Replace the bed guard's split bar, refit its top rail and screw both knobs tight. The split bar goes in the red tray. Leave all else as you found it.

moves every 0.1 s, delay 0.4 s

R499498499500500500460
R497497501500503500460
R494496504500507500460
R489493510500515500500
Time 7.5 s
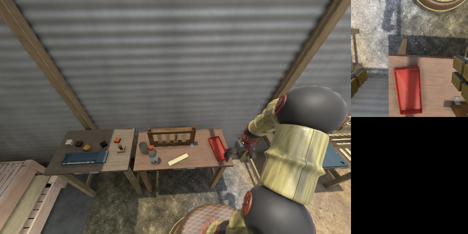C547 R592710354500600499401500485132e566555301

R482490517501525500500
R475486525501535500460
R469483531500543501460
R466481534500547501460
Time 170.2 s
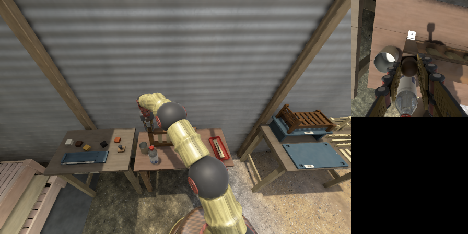C547 R448714415500600500595500530026e494595333

R501498499500556501500
R501498499500557501500
R501498499500558501500
R501498499500558501500
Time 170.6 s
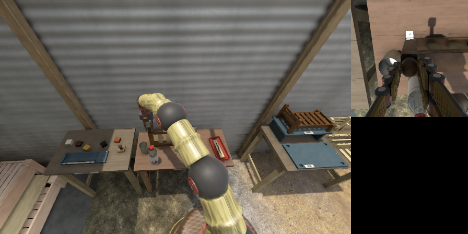C547 R448714415500600500600500498026e494595333

R501498499500558501500
R501498499500558501500
R501498499500558501500
R501498499500557501500
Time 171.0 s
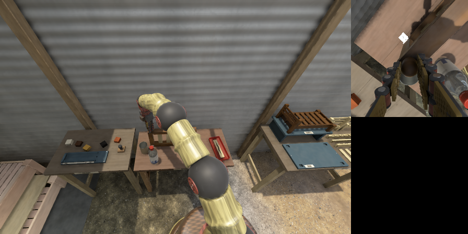C547 R448714415500600500567500426026e494594333

R501498499500557501500
R501498499500558502500
R501498499500558502500
R500498499500558501500
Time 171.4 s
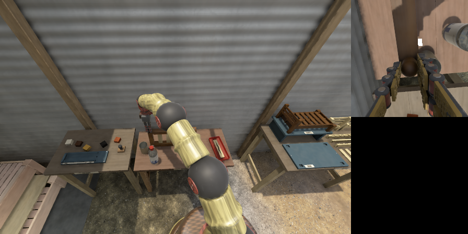C547 R448714415501600500489500401026e494595333

R500498499500558501500
R500498499500558501500
R501498499500557501500
R501498500500557501500
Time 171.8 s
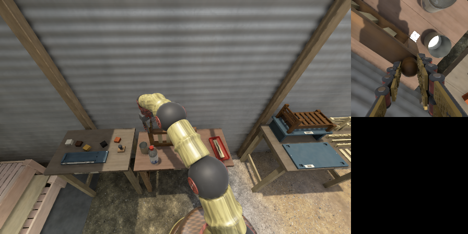C547 R448714415501600500419500441026e494595333

R501498500500558501500
R501498500501558501500
R501498500501558501500
R501498500501558501500
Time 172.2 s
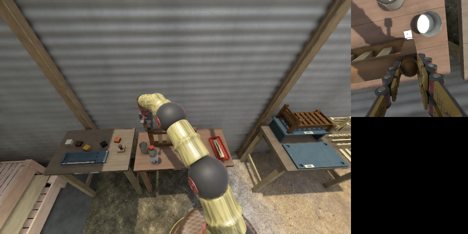C547 R448714415501600500402501520026e494595333

R501498500501558501500
R501498500501558501500
R501498499501557501500
R501498499501556501500
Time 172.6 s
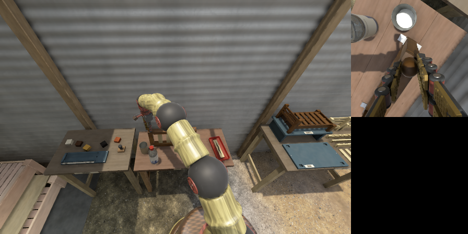C547 R448714415501600499440501580026e494595334

R501498499501547501500
R501498499501535501511
R501498499501519500500
hold
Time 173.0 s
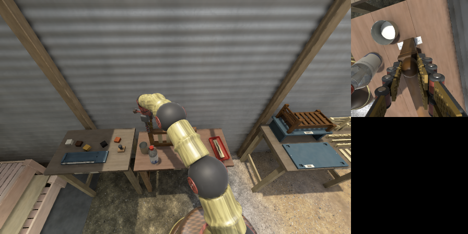C547 R448714415501600499529501596026e494595334

hold
R501498499501497500500
R501498499500491500500
R502498499500482500500
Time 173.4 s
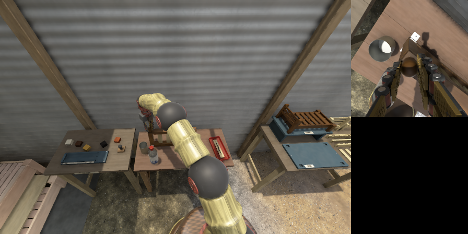C547 R448714415500600500573500568026e494595333

R502498499500466500500
R502498499501451500500
R501498499501444500500
R501498498500443500500
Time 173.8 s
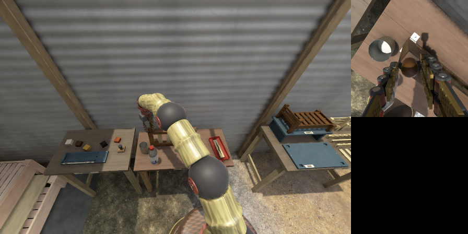C547 R448714415500600500570500572037e494595333

R501498498500442499500
R501498499500442500500
R501498499500442500500
R502498499501443500500
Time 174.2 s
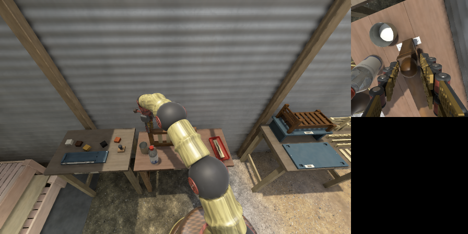C547 R448714415500600500515500599037e494594333

R502498499501443500500
R501498499501442500500
R501498499500442499500
R501498499500442499500
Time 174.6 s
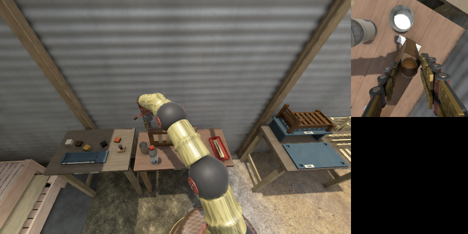C547 R448714415500600500437500577037e494595333

R501498499500443500500
R501498499501443500500
R502498499501442500500
R501498499500442500500
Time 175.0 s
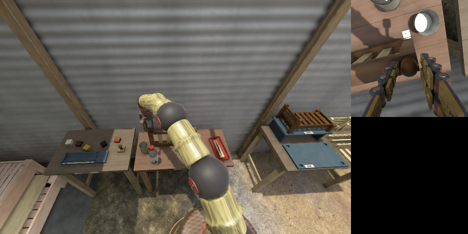C547 R448714415500600500400500505037e494595333

R501498499500442500500
R501498499501443500500
R502498499501443500500
R502498499501442499500
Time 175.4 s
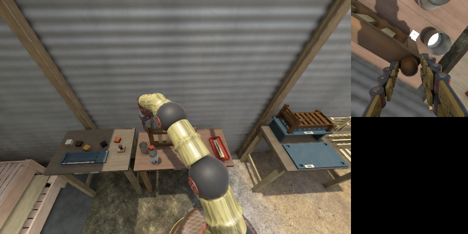C547 R448714415500600500429500429037e494594333

R501498499501442499500
R500498499500442500500
R501498499500443500500
R502498499501443500500
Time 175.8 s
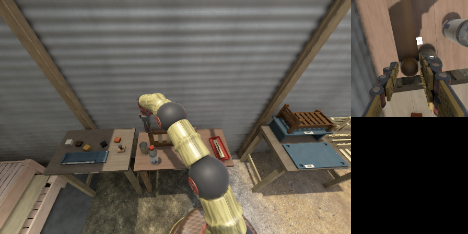C547 R448714415500600500504500400037e494595333

R502498498501442500500
R501497498500443500500
R501498499500451500500
R501498500501461500480
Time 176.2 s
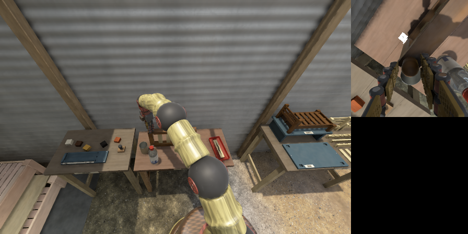C547 R448714415500600500577500436037e494595334

R501499499501477500500
R501497498500491500500
R501498498500498500500
Re495503508
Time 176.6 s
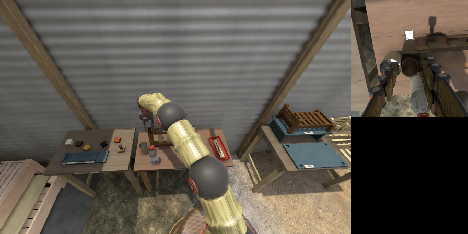C547 R448714415500600500600500510037e494595333

R501498499
hold
hold
hold
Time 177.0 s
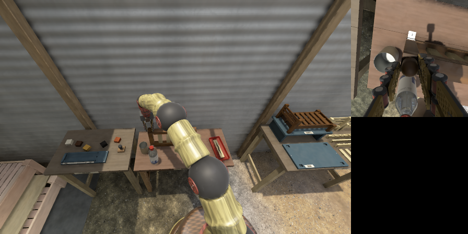C547 R448714415500600500595500531028e494595333

R501498499500512500500
R501498499500525500500
R501498499500540500500
R501498499499551501500
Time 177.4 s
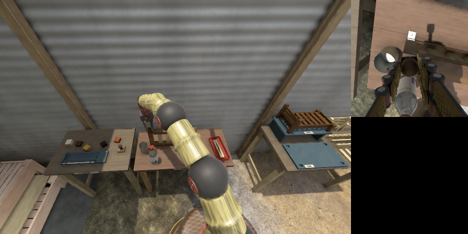C547 R448714415500600500595500531027e494594333

R501498499499556501500
R501498499500557501500
R501498499500558501500
R501498499500558501500
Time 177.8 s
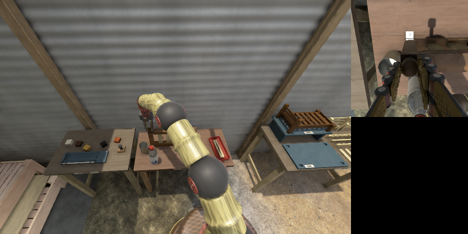C547 R448714415500600500600500498026e494594333

R501498499500558501500
R501498499500558501500
R500498499500558501500
R500498499500558501500
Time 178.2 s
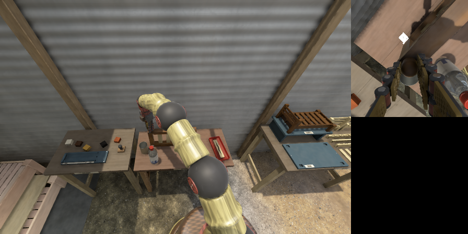C547 R448714415500600500567500426026e494594333

R500498499500557501500
R500498499500557502500
R500498499500558502500
R500498499500558502500
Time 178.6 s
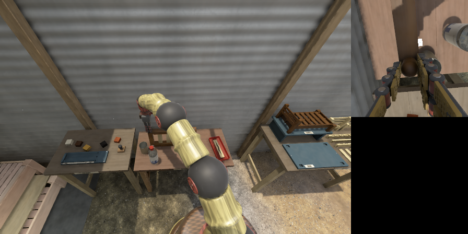C547 R448714415501600500489500401026e494595334

R500498500500558501500
R500498500500558502500
R500498500500558502500
R500498500500557502500
